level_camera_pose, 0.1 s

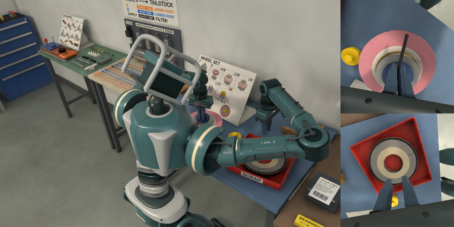R 307 793 935, 0 100 1, -71 1 -70, 20. L 52 850 1154, -1 100 1, -89 -2 45, 4. Base. Camera 1007, -7 57 82, 99 13 0
R577698484500600501429501430020 L513713539499600501411498545004 B500500500

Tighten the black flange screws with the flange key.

L511713540498600501417498555000
